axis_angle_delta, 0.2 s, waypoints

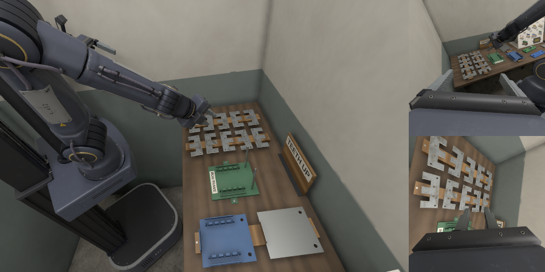R 439 -334 1061, 69 2 -72, 71 -24 67, 33. L 263 61 1241, 53 -73 -42, -84 -53 -14, 110. Base. Camera 95 -754 1508, 42 57 -70, 75 -66 -8

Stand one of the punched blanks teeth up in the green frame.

right position: -0.6 1.8 -3.6; rotation: -0.87 0.42 0.25 10.0
left position: 0.0 0.0 0.0
base: 0.0 0.0 0.0
